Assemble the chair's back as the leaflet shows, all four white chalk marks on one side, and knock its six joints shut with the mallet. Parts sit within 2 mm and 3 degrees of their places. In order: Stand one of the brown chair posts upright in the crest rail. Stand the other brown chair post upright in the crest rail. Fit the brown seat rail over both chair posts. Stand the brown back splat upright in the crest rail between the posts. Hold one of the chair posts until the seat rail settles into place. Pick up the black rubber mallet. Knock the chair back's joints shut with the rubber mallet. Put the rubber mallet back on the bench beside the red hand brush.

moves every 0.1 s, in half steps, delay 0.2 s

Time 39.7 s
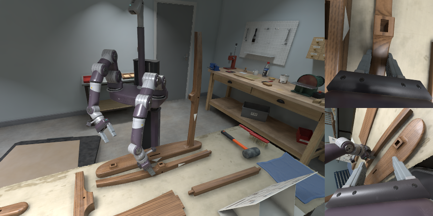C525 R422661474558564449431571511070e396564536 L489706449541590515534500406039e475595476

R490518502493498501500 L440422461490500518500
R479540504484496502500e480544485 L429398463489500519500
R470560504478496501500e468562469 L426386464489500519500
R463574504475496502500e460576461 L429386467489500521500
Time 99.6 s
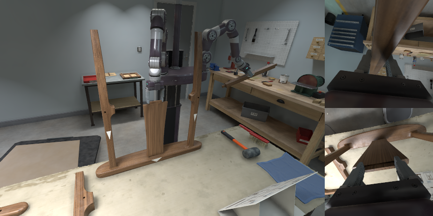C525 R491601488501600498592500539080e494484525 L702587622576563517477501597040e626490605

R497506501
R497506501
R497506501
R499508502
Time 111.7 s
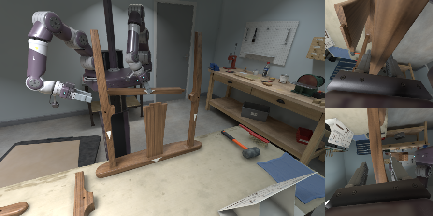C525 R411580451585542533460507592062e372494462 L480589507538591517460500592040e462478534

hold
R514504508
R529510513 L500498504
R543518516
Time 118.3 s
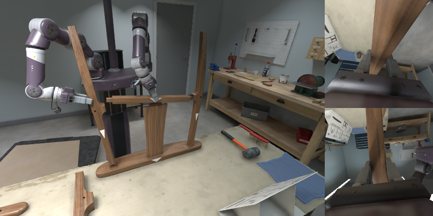C525 R411582449589532534462508592040e370501457 L492593483538591516460501592040e469488520

R502494505502500501500 L500496504
hold
hold
hold
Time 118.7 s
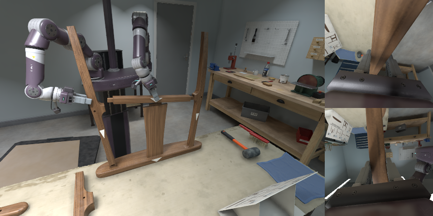C525 R411582449589531534462508592040e370501457 L492592483538591516460501592040e469488520

hold
hold
L500496504
L500494504
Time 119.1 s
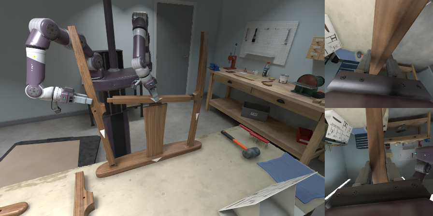C525 R411582449589532534462508592040e370501457 L492592483538591516460501592040e469488520

L501490503
L501488503
L501490503501500498500
hold
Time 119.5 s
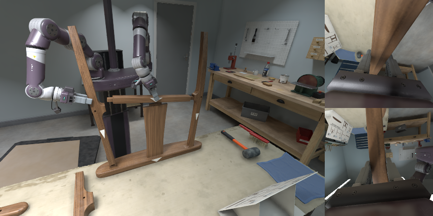C525 R412582449588532534462508592040e370501457 L492592483537592516460501592040e469487521

hold
L499496502
L497496501
hold
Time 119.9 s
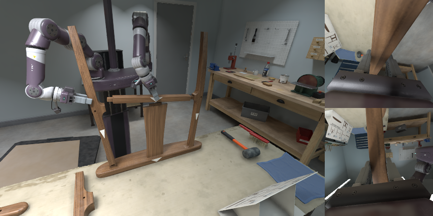C525 R412582449589532534462508592040e370501457 L492591483537591516460500591040e469488521

L497494501
hold
L498496504
hold
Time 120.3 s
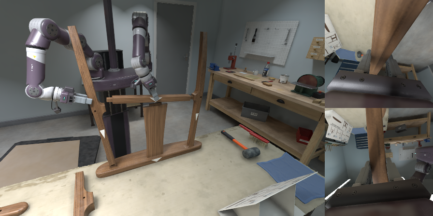C525 R412582449589532534462508592040e370501457 L492591482538591516460501592040e468488520

hold
hold
L499496506
hold
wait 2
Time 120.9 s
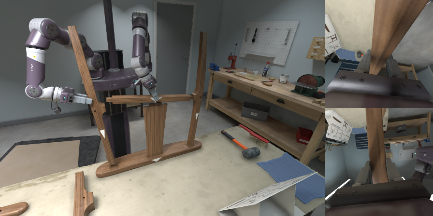C525 R412582449589532534462508592040e370501457 L492591483538591516460501592040e468488520

hold
hold
L500498504
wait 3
L498496504
hold
hold
L500496504
hold
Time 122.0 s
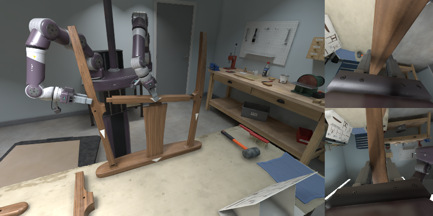C525 R412582449589532534462508592040e370501457 L492592483538591516460501592040e468488520

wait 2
L503494503
L505494504
L506494507
L506496507
L508496508
L509496508
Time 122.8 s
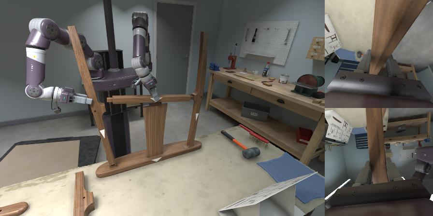C525 R412582449589532534462508592040e370501457 L493591483538591516460501592040e469488521

L500496504
hold
hold
hold
